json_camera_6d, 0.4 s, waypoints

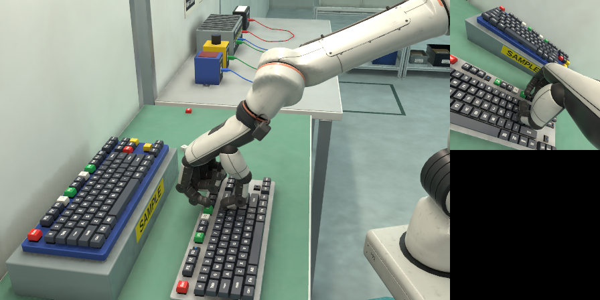R -17 114 920, 8 91 40, -96 -3 26, 7, tips 24 45 155, 26 85 154, 9 62 105, -14 57 93, -30 55 85. Camera 564, 0 -88 -47
{"arm": {"position": [-0.017, 0.114, 0.920], "rotation": [-0.253, 0.410, -0.876, -0.964, -0.031, 0.264], "gripper": 0.007, "thumb": [0.024, 0.045, 0.155], "index": [0.026, 0.085, 0.154], "middle": [0.009, 0.062, 0.105], "ring": [-0.014, 0.057, 0.093], "little": [-0.030, 0.055, 0.085]}}

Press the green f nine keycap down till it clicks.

{"arm": {"position": [-0.012, 0.092, 0.912], "rotation": [-0.263, 0.412, -0.872, -0.960, -0.024, 0.279], "gripper": 0.011, "thumb": [0.025, 0.044, 0.155], "index": [0.024, 0.091, 0.159], "middle": [0.009, 0.062, 0.105], "ring": [-0.014, 0.057, 0.094], "little": [-0.030, 0.055, 0.085]}}
